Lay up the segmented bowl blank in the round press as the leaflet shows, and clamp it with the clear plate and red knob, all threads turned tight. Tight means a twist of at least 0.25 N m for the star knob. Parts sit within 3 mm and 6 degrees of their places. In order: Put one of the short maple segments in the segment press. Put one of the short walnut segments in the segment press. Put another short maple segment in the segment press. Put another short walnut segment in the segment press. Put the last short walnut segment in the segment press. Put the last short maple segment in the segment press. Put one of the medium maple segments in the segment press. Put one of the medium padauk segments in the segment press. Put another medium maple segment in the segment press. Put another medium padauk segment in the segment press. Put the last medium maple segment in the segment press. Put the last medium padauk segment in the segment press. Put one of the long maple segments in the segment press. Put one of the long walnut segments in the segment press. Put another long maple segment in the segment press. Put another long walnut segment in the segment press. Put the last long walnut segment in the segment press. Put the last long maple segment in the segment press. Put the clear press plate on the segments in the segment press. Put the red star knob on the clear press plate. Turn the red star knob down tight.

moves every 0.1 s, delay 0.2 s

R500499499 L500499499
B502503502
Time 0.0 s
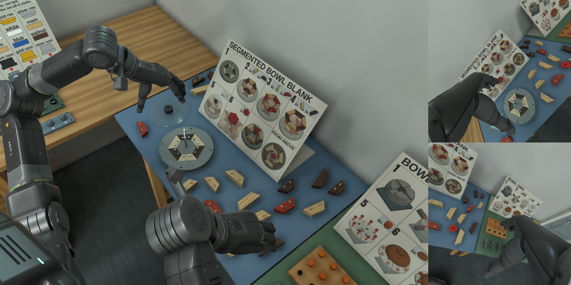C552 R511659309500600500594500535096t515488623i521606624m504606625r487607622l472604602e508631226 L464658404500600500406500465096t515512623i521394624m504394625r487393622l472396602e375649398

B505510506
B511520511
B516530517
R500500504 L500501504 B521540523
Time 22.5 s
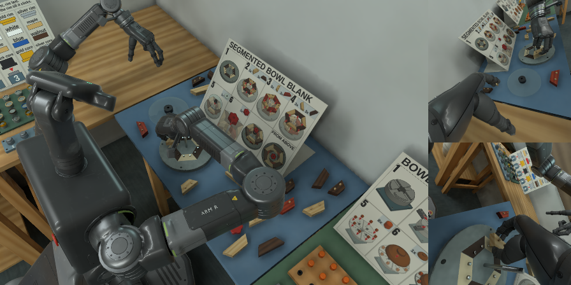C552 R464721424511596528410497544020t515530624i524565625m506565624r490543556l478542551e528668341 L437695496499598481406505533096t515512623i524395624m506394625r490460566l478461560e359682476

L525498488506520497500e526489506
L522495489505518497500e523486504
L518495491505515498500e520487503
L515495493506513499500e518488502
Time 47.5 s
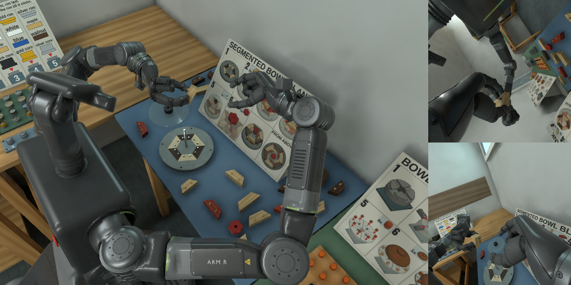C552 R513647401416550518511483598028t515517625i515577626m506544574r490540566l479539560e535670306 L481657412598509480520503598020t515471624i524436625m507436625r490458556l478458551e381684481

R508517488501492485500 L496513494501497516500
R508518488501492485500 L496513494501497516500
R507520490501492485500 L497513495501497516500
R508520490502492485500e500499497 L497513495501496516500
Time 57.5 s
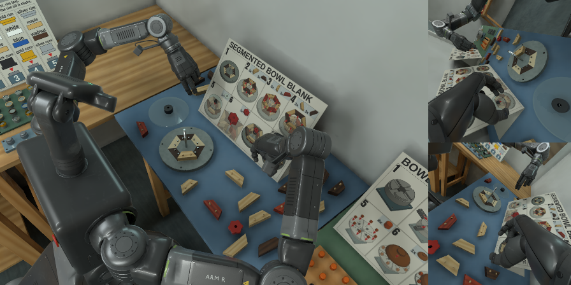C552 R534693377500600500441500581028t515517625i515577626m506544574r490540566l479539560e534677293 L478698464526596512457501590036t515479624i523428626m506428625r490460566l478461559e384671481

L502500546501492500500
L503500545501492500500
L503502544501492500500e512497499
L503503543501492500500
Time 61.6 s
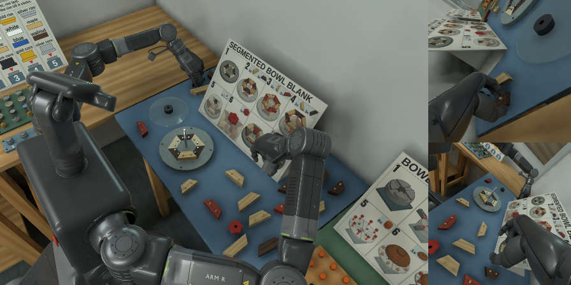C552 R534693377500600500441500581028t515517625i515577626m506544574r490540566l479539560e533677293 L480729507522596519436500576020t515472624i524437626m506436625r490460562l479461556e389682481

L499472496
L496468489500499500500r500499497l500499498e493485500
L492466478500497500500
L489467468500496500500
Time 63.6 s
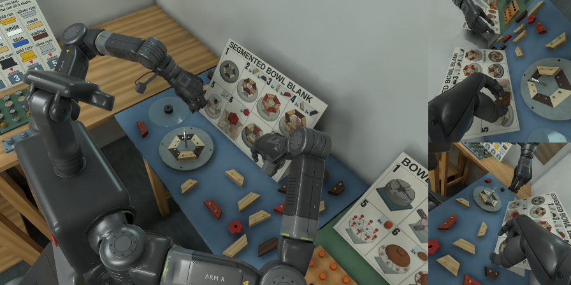C552 R534693377500600500441500581028t515517625i515577626m506544574r490540566l479539560e533676293 L483695440515596525415500553020t515472624i524437626m507437625r490458556l478459551e390663480

L514494454500493499500
L510504460500493499500
L504518471500495499500
L499532483499497500500
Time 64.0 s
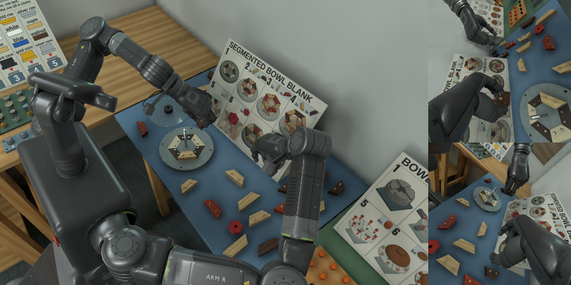C552 R534693377500600500441500581028t515517625i515577626m506544574r490540566l479539560e534677293 L490694418512596526410500543020t515472624i524437626m507437625r490458556l478459551e408655476

L496539495
L494539502m499512495r500499499e501520503
L491535504t505471489
L490527502
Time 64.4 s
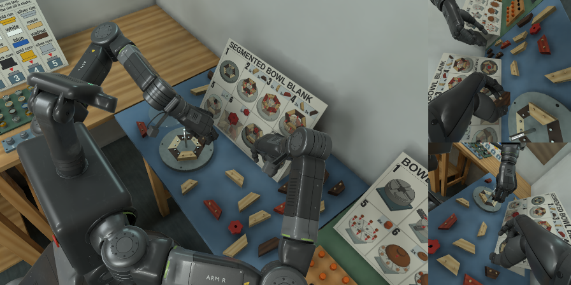C552 R535693377500600500441500581028t515517625i515577626m506544574r490540566l479539560e534677293 L491705412511596526408500539020t515472624i524437626m507437625r490458556l478459551e417658474

L490522502
L493515503
L495509502t503472489i497516494
L497504501
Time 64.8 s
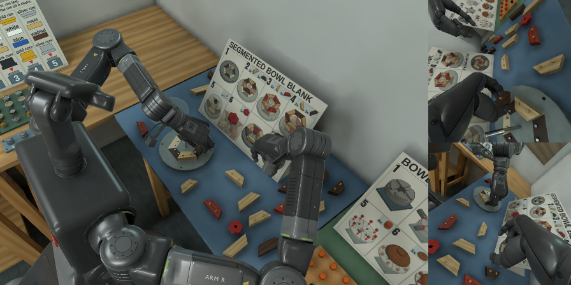C552 R534693377500600500441500581028t515517625i515577626m506544574r490540566l479539560e533677293 L487719414511596526408500539020t516472624i524437626m506437625r490457556l478459551e415665476

hold
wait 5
L499499501
hold
L499499500
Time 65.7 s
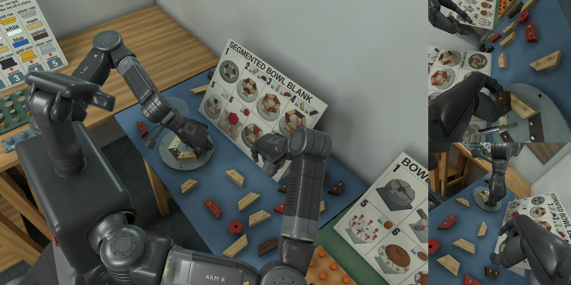C552 R534693377500600500441500581028t515517625i515577626m506544574r490540566l479539560e533677293 L486721414511596526408500539020t516472624i524437626m506437625r490457556l478459551e414667476

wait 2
L498500500
L497501500500501500500t502472490
L496502500500502500500
L495501500499502500500
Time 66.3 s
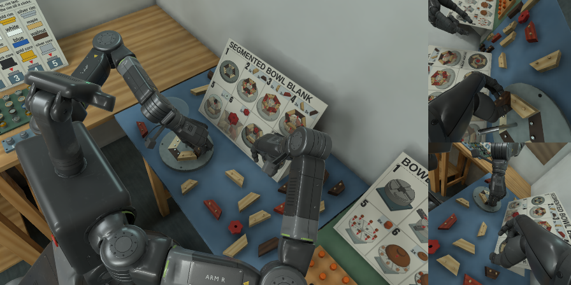C552 R534693377500600500441500581028t515517625i515577626m506544574r490540566l479539560e533677293 L486721414511596526408500539020t516472624i524437626m506437625r490457556l478459551e414668476

L496501501499502500500
L497500501
hold
hold
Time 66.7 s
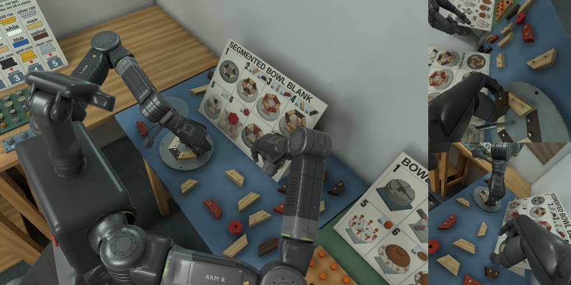C552 R534693377500600500441500581028t515517625i515577626m506544574r490540566l479539560e533677293 L485722414512596525409501542020t515472624i524437626m506437625r490457556l478459551e412668477

hold
L498499499501499500500
L498500499502498499500
L498501499502497499500
L499502500
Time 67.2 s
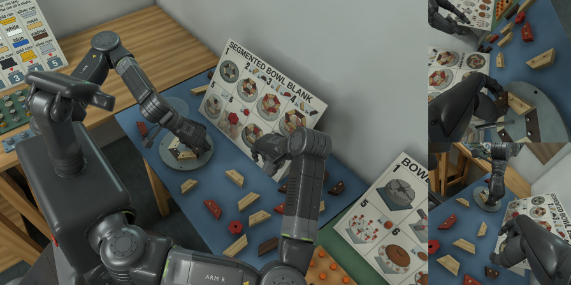C552 R534693377500600500441500581028t515517625i515577626m506544574r490540566l479539560e533677293 L485722414512596526409500541020t515472624i524437626m506437625r490457556l478459551e412668477

L499502500
L499503500
L498503499
L499502499
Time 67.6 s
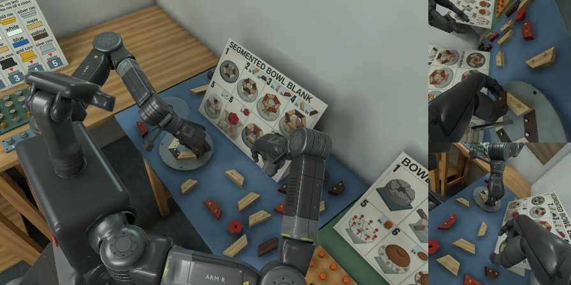C552 R534693377500600500441500581028t515517625i515577626m506544574r490540566l479539560e533677293 L485723414512596527408500539020t515472624i524437626m506437625r490457556l478459551e413669477

L499501500
L499502500
hold
hold
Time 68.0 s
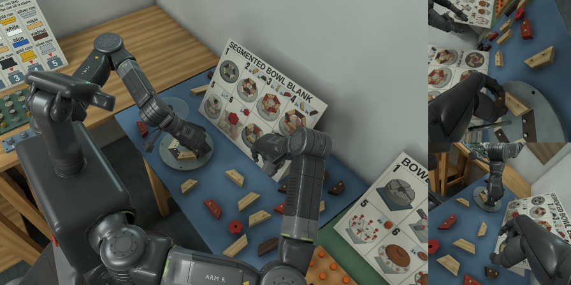C552 R534693377500600500441500581028t515517625i515577626m506544574r490540566l479539560e533677293 L485724414512596527408500539020t515472624i524437625m506437625r490457556l478459551e413670477

hold
L499499500
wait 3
Lt502482495i498509497m500507497
Lt500497500i500502500m500501500
Lt500501500i500499500m500499500
Lt500501500i500499500m500499500
Lt500501500i500498500m500498500
Lt500502500i500498500m500498500
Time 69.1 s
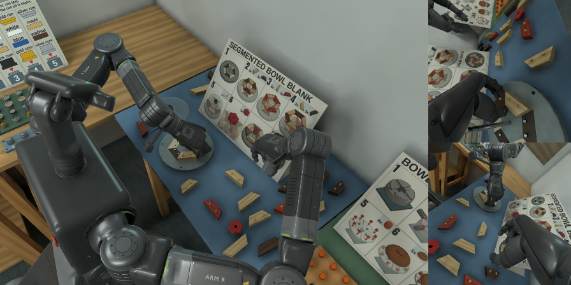C552 R534693377500600500441500581028t515517625i515577626m506544574r490540566l479539560e533677293 L485724414512596527408500539023t515474625i524436626m507436625r490457556l478459551e413670477

Lt500506500i500492500m500493500r500502502l500501502
Lt501505500r500501504l500501503
Lt501502500r500503505l501503504
Lr500501506l501501505
hold
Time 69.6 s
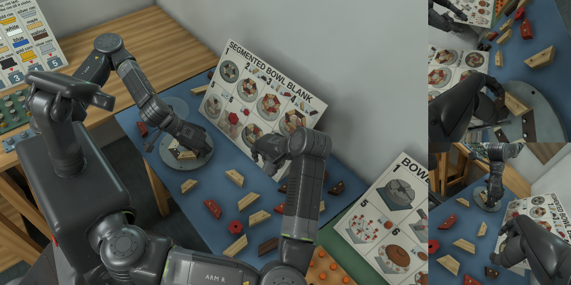C552 R534693377500600500441500581028t515517625i515577626m506544574r490540566l479539560e533677293 L485724414512596527408500539035t515479625i524429626m507429625r490459558l478460553e413670477

Lr500499503l500500503
Lr500500502
Lr500500502l500500502
hold
L499497500r500500501
L499493499
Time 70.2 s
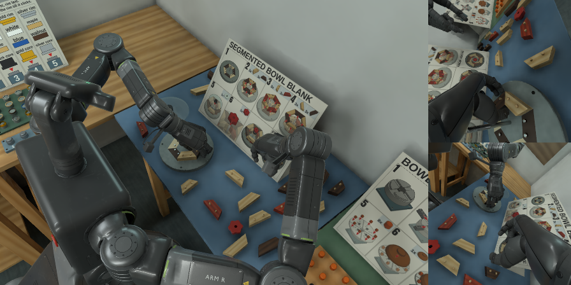C552 R534693377500600500441500581028t515517625i515577626m506544574r490540566l479539560e533677293 L485724414512596527408500539036t515479625i524427626m507428625r490460565l479461559e413670477

L499486499
L500476498
L503467498
L507460496
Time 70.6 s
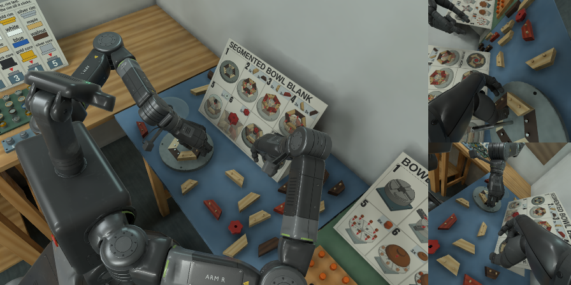C552 R534693377500600500441500581028t515517625i515577626m506544574r490540566l479539560e533677293 L485722414512596527408500539036t515479625i524427626m507428625r490460566l478461560e413668476

L508457498e503474494
L507458503499499500500
L503465514498497501500
L497478530496494501500
